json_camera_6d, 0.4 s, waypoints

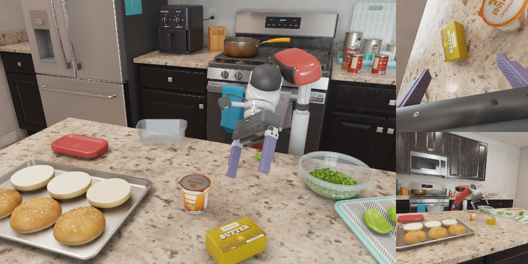R 104 80 670, -25 91 -34, -44 20 88, 110. Camera 1369, 0 -91 -41
{"arm": {"position": [0.104, 0.080, 0.670], "rotation": [-0.863, -0.367, -0.347, -0.439, 0.204, 0.875], "gripper": 0.110}}

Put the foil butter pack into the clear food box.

{"arm": {"position": [0.108, 0.123, 0.617], "rotation": [-0.360, -0.649, -0.670, -0.820, -0.122, 0.559], "gripper": 0.110}}
